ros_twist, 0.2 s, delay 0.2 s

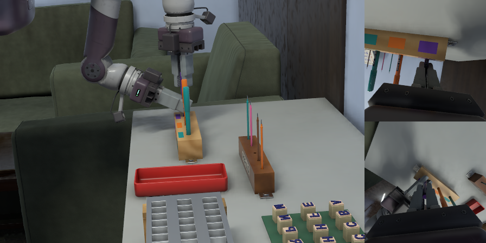R 460 25 127, 0 0 -100, 63 -78 0, 12. L 461 24 69, 84 -34 -43, 38 93 0, 9. Base. Camera 165 -1286 466, 20 93 -31, 97 -23 -6

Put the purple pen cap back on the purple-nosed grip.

right_twist: {linear: {x: -0.001, y: -0.004, z: -0.002}, angular: {x: 0.00, y: 0.00, z: 0.00}}
right_gripper: {position: 0.030}
left_twist: {linear: {x: 0.000, y: 0.000, z: 0.000}, angular: {x: 0.00, y: 0.00, z: 0.00}}
left_gripper: {position: 0.000}
cmd_vel: {linear: {x: 0.000, y: 0.000}, angular: {z: 0.00}}
